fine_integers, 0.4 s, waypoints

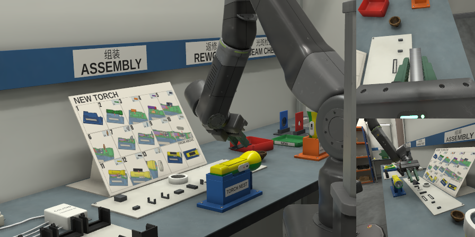R 592 214 917, 62 -43 -65, -57 -82 -1, 25. Base. Camera -919 222 1240, 98 11 -16, 10 -99 -4
59245,21350,91664,25324,-7967,11628,2495,0,0,0

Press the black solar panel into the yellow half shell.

47538,22748,93954,25278,-7995,11510,1912,-1,3,0
